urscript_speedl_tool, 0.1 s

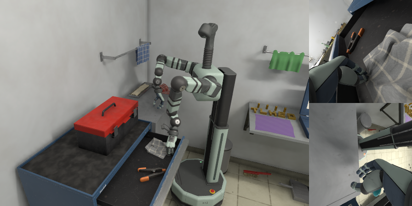R 25 759 1501, -49 82 -30, 85 52 6, 24, tips 12 21 104, 17 58 105, 3 58 105, -11 58 102. L 105 869 1062, 1 100 0, 30 0 95, 0, tips 11 -31 105, 18 -41 105, 4 -42 105, -11 -39 102. Base. Camera 1734, 1 44 90, 100 -2 0

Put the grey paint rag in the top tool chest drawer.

speedl(in_tool([0.000, 0.000, 0.000, 0.00, 0.00, 0.00]), a=5) # right
rq_move(179) # right
set_thumb([0.000, 0.000, 0.000]) # right
set_index([0.000, 0.000, 0.000]) # right
set_middle([0.000, 0.000, 0.000]) # right
set_ring([0.000, 0.000, 0.000]) # right
speedl(in_tool([0.006, -0.005, -0.015, 0.00, 0.00, 0.00]), a=5) # left
rq_move(255) # left
set_thumb([0.000, 0.000, 0.000]) # left
set_index([0.000, 0.000, 0.000]) # left
set_middle([0.000, 0.000, 0.000]) # left
set_ring([0.000, 0.000, 0.000]) # left
set_base([0.000, 0.000, 0.00])
